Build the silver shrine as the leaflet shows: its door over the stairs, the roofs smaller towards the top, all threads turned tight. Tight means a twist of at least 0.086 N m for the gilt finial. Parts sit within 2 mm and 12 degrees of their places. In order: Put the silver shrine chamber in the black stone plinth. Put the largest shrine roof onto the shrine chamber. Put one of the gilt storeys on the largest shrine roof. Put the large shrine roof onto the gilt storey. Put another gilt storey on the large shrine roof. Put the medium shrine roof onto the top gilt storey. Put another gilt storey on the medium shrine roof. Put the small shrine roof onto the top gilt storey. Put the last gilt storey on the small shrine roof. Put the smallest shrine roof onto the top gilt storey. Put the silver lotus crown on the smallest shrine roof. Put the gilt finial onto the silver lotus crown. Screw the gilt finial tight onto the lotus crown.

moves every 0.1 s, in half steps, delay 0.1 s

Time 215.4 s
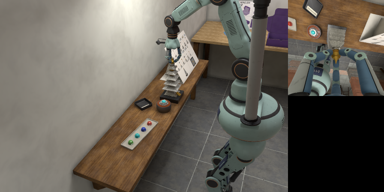C532 R533669616500600500589500545020t500482646i515508645m484509645e587561564

R501496498500608500500
R501496498500610500500t500509496i488496494m509493495
R501496498500610500500
R501496498500586500500
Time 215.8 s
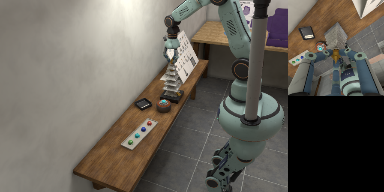C532 R533670616500600500593500464020t500482646i515509645m484509645e587561564

R501496498500540500500
R501496498500510500500
hold
hold
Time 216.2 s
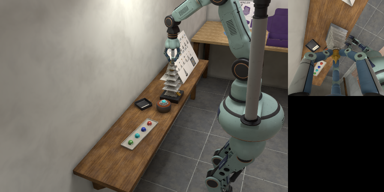C532 R533670616500600500586500448020t500482646i515509645m484509645e587561564

Rt500505498i494498497m505497498
Rt500501500i500499500m501500500
Rt500498500i502501500m498501500
Rt500496500i503502500m497502500
hold
Rm499501500
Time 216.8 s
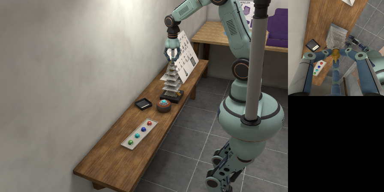C532 R533669616500600500586500448026t500479646i518510646m482511646e587561564

Rt500498500i502501500m499500500
Rt500498500i502501500m498501500
R500500500500476500500i503502501m498501501
R500500500500432500500t500499500
R500500500500400500500
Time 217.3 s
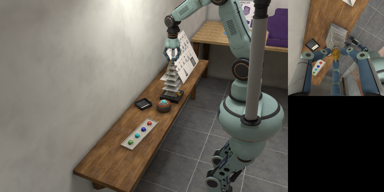C532 R533669616500600500595500470033t500476646i521512646m479512646e587561564

R500502500500392500500
R500500500500392500500
R500500500500392500500
R500500500500390500500
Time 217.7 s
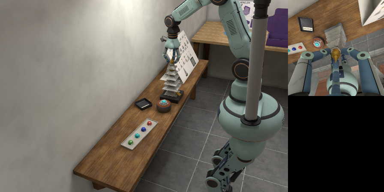C532 R533669616500600500587500550033t500476646i521512646m479512647e587561564

R500500500500390500500
R500500500500390500500
R500500500500392500500
R500500500500392500500
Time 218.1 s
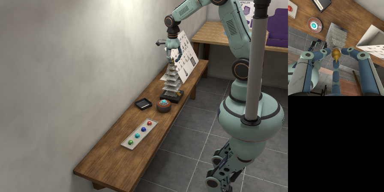C532 R533669616500600500531500595033t500476646i521512646m479512647e587561564

R500500500500390500500
R500500500500392500500
R500500500500390500500
R500500500500390500500
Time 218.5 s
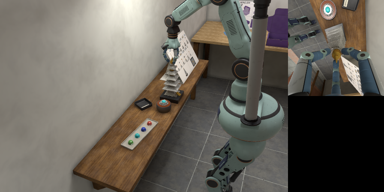C532 R533669616500600500451500587033t500476646i521512646m479512647e587561564

R500500500500392500500
R500500500500390500500
R500500500500390500500
R500502500500390500500
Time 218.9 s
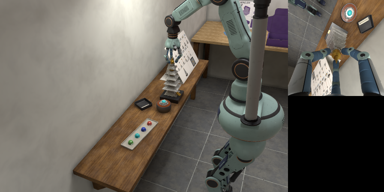C532 R533669616500600500403500522033t500476646i521512646m479512647e587561564

R500502500501390498500
R500500500501390498500
R500500500500388500500
R500500500500390500500
